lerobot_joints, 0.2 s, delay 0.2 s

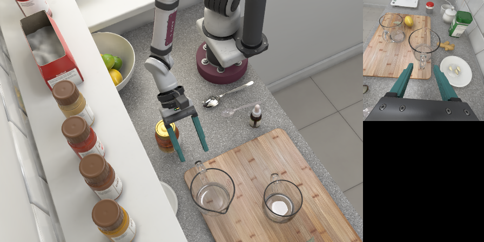R joints -29 23 134 84 44 21, 248 308 134, 1 71 -71, 100 -2 0, 55. Camera 385 718 1050, -14 -48 -87, -90 42 -9
{"j1.pos": -29.1, "j2.pos": 23.2, "j3.pos": 134.4, "j4.pos": 84.1, "j5.pos": 44.0, "j6.pos": 21.2, "grip.pos": 69}

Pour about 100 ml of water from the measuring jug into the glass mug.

{"j1.pos": -32.6, "j2.pos": 31.2, "j3.pos": 132.2, "j4.pos": 95.0, "j5.pos": 43.9, "j6.pos": 11.5, "grip.pos": 69}
